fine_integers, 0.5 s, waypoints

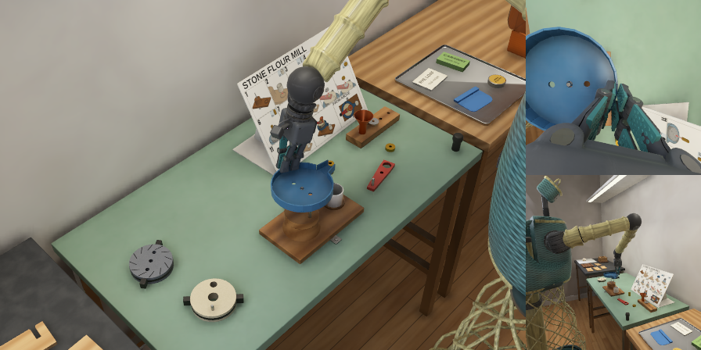R 694 15 187, 10 17 -98, 89 -46 2, 6. Base. Camera 14 1030 1299, 44 -58 -69, -82 -58 -3
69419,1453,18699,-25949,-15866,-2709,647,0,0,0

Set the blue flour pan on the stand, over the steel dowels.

69456,1487,17451,-25940,-15842,-2686,0,-2,0,-2
